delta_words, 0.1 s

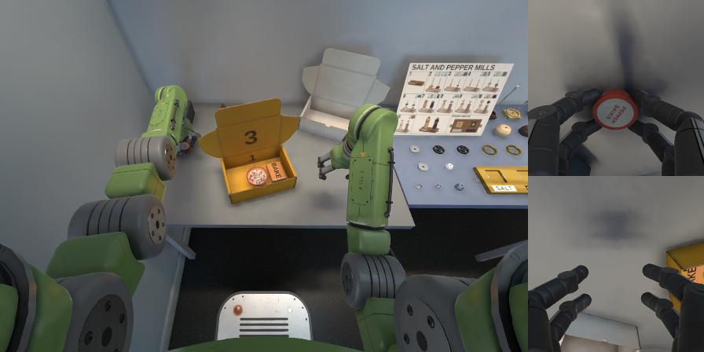R 226 580 393, 0 98 21, -100 0 -2, 59, tips 19 -38 147, 18 37 147, -18 38 147, -18 -38 146. L -327 703 599, -15 98 8, -47 0 -88, 30, tips 19 22 146, 18 -24 146, -18 -22 146, -18 21 146. Base. Head 0 57. Camera 721, 0 84 54, 100 0 0

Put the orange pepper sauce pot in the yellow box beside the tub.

R right 0 tipaway 0 open 1t500500500i500499500m500500500 L up 2 near 1 tipaway 0 close 15t500491498i500512497m500512496r500489497 B500500500
